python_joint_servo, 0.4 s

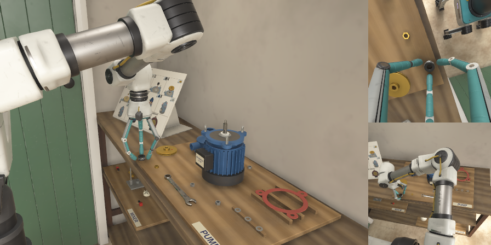R joints 111 -1 -112 109 100 -64 -28, 432 171 28, 0 0 -100, -68 73 0, 38, tips 0 -25 199, 22 13 199, -22 13 199. Torso joints 301. Camera 176 -742 460, 40 86 -31, 91 -42 1
arm.servo_j([1.937, -0.015, -1.949, 1.904, 1.737, -1.123, -0.491])
arm.gripper.move(0.038)
arm.move_thumb(0.000, -0.025, 0.199)
arm.move_index(0.022, 0.013, 0.199)
arm.move_middle(-0.022, 0.013, 0.199)
torso.move(0.301)

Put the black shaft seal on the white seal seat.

arm.servo_j([1.937, -0.014, -1.949, 1.905, 1.737, -1.124, -0.491])
arm.gripper.move(0.026)
arm.move_thumb(0.000, -0.019, 0.199)
arm.move_index(0.016, 0.009, 0.199)
arm.move_middle(-0.017, 0.009, 0.199)
